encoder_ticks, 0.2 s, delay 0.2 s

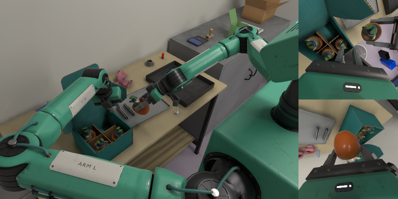R joints 90 39 -109 115 -133 33 -113, 587 -24 197, 45 59 -67, -61 75 25, 75. L joints 93 38 -98 99 -78 66 15, 600 100 235, 0 -35 -94, -67 -69 26, 27. Torso joints 698. Base. Camera 31 467 906, 52 -52 -68, -68 -74 4
3075,2489,805,3356,530,2419,768,75,3110,2482,929,3173,1165,2798,2220,27,698,0,0,2048

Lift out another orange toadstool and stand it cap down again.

3080,2490,805,3358,536,2420,766,73,3161,2462,918,3180,1207,2790,2443,34,695,0,0,2048
